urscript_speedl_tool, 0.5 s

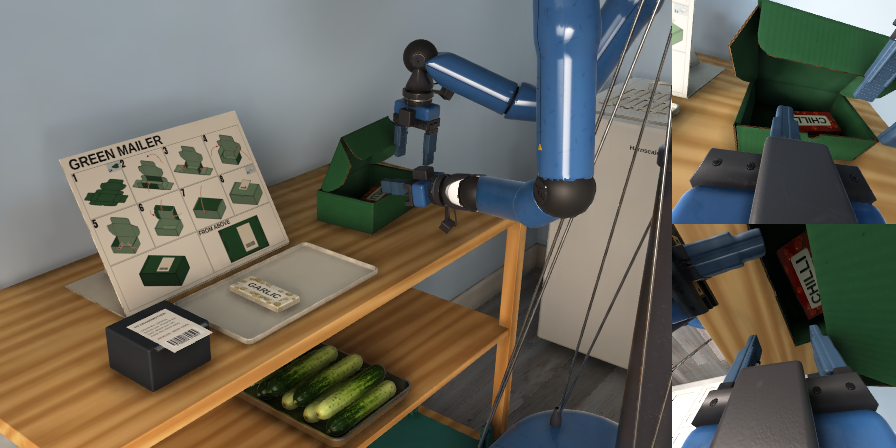R 177 595 1796, -2 100 2, -73 -3 68, 69. L 114 636 1707, -78 16 61, 61 -4 79, 0. Base. Camera 731, 0 39 92, 100 0 0

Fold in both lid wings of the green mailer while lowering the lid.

speedl(in_tool([-0.055, -0.027, -0.025, -0.08, 0.14, 0.10]), a=5) # right
rq_move(172) # right
speedl(in_tool([0.023, -0.041, -0.034, -0.09, -0.18, 0.13]), a=5) # left
rq_move(183) # left
set_base([0.000, 0.000, 0.000])
